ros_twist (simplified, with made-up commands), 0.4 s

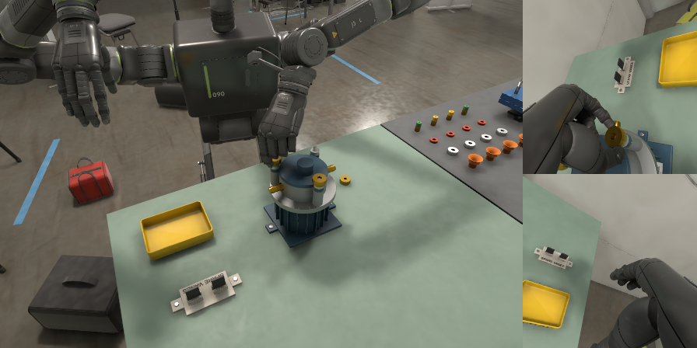R 435 -249 1129, 0 0 -100, 100 0 0, 96, tips 15 -12 123, 21 106 124, 4 106 125, -13 107 122, -28 104 102. L 480 54 981, 0 0 -100, -78 62 0, 13, tips 14 -27 125, 16 -66 125, 7 -43 68, -9 -40 60, -21 -39 55. Base. Camera 1037 -51 1417, -76 10 -65, 17 98 -5

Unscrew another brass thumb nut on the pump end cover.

right_twist: {linear: {x: 0.002, y: -0.001, z: -0.001}, angular: {x: 0.00, y: 0.00, z: 0.00}}
right_gripper: {position: 0.096}
right_thumb: {thumb_x: 0.000, thumb_y: 0.000, thumb_z: 0.000}
right_index: {index_x: 0.000, index_y: 0.000, index_z: 0.000}
right_middle: {middle_x: 0.000, middle_y: 0.000, middle_z: 0.000}
right_ring: {ring_x: 0.000, ring_y: 0.000, ring_z: 0.000}
right_little: {little_x: 0.000, little_y: 0.000, little_z: 0.000}
left_twist: {linear: {x: 0.001, y: 0.000, z: 0.000}, angular: {x: 0.00, y: -0.01, z: 0.52}}
left_gripper: {position: 0.000}
left_thumb: {thumb_x: 0.002, thumb_y: -0.014, thumb_z: -0.005}
left_index: {index_x: 0.000, index_y: 0.013, index_z: -0.003}
left_middle: {middle_x: 0.000, middle_y: -0.003, middle_z: -0.006}
left_ring: {ring_x: -0.001, ring_y: -0.002, ring_z: -0.004}
left_little: {little_x: -0.001, little_y: -0.003, little_z: -0.006}
cmd_vel: {linear: {x: 0.000, y: 0.000}, angular: {z: 0.000}}
